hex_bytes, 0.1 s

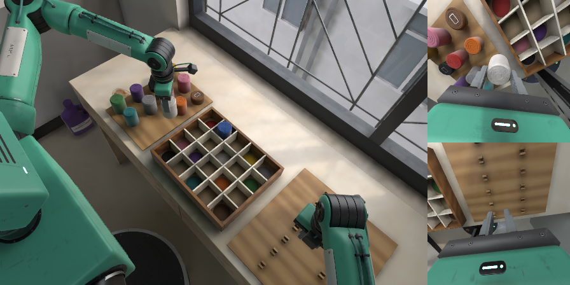R 257 746 180, 0 100 0, 69 0 -72, 25. L -140 766 645, 0 100 0, -3 0 -100, 52. Base. Camera 935, 2 85 53, 100 -2 0

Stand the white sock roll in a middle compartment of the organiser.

802805803800800800C6D8FD8A07F78008008009D3800800800
